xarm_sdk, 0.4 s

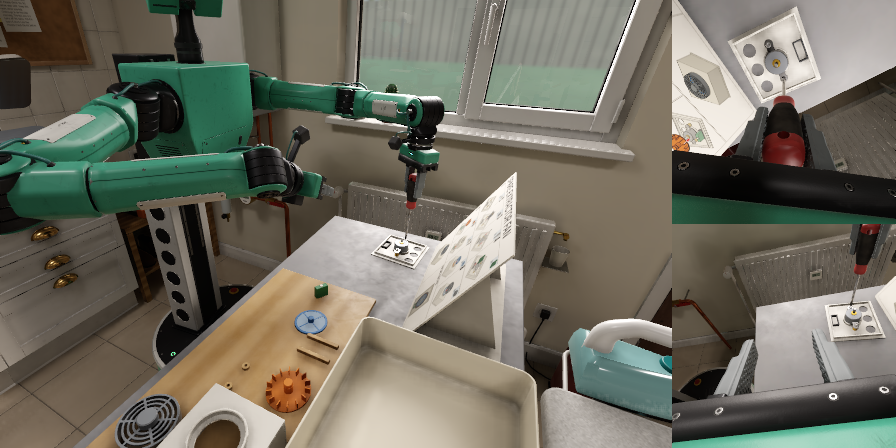R 539 -219 234, 11 88 -46, 99 -12 0, 56. L 740 -10 182, -1 0 -100, -69 73 1, 33. Base. Camera 810 -886 525, -28 84 -47, 94 33 3
right.set_servo_cartesian([538.9, -218.7, 234.0, 179.4, -62.7, 83.5])
right.set_gripper_position(436)
left.set_servo_cartesian([739.8, -9.9, 182.4, 179.7, -0.2, -136.6])
left.set_gripper_position(253)
base.move(0.0, 0.0, 0.0)

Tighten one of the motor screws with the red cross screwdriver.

right.set_servo_cartesian([538.9, -218.6, 233.9, 179.4, -62.7, 83.5])
left.set_servo_cartesian([737.9, -10.1, 182.2, 179.7, 0.2, -90.4])
left.set_gripper_position(1)
